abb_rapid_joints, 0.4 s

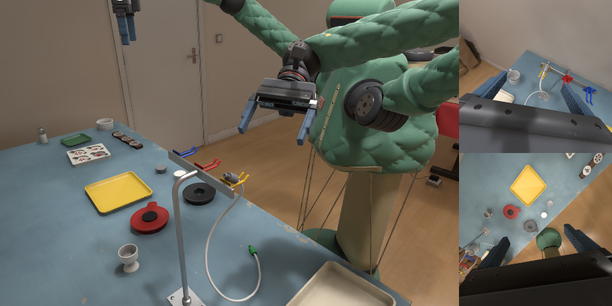R joints 129 4 -114 55 -47 98 -135, 874 88 553, 0 0 -100, 0 -100 0, 110. L joints 17 131 -9 137 66 -77 105, 537 582 423, 49 69 -53, 82 -58 0, 110. Torso joints 591. Camera 678 1093 643, -10 -89 -45, -99 12 -1
T_ROB_R: MoveAbsJ [129.4,4.1,-114.1,54.9,-47.1,97.8,-134.8], vmax, fine, tool0;
T_ROB_R: g_MoveTo 110.0;
T_ROB_L: MoveAbsJ [17.1,131.0,-8.6,137.4,65.6,-76.6,105.2], vmax, fine, tool0;
T_ROB_L: g_MoveTo 110.0;
Set_torso [591.0];

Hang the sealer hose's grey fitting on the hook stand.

T_ROB_R: MoveAbsJ [129.5,4.2,-114.1,55.0,-47.1,97.8,-134.7], vmax, fine, tool0;
T_ROB_L: MoveAbsJ [17.3,131.1,-8.6,137.4,65.7,-76.7,105.1], vmax, fine, tool0;
